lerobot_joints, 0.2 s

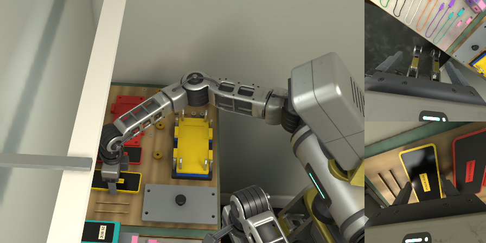R joints 80 45 -87 65 -95 83 -137, 544 -343 849, -1 0 -100, -39 -92 1, 70. L joints 109 30 -81 111 -67 101 -95, 347 75 1076, 0 0 -100, 0 -100 0, 110. Torso joints 379. Base. Camera 655 486 2103, -23 -60 -76, -95 31 4
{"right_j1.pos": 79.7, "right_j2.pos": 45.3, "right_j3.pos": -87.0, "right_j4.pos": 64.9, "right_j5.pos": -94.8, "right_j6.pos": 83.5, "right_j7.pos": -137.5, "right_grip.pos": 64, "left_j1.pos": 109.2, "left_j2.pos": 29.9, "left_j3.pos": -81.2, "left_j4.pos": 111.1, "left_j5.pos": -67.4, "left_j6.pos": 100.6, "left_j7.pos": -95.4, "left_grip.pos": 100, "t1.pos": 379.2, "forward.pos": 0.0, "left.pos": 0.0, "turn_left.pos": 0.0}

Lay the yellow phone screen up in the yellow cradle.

{"right_j1.pos": 80.7, "right_j2.pos": 45.6, "right_j3.pos": -86.7, "right_j4.pos": 65.4, "right_j5.pos": -94.6, "right_j6.pos": 84.7, "right_j7.pos": -137.0, "right_grip.pos": 55, "left_j1.pos": 109.2, "left_j2.pos": 29.9, "left_j3.pos": -81.2, "left_j4.pos": 111.1, "left_j5.pos": -67.4, "left_j6.pos": 100.6, "left_j7.pos": -95.4, "left_grip.pos": 100, "t1.pos": 379.2, "forward.pos": 0.0, "left.pos": 0.0, "turn_left.pos": 0.0}
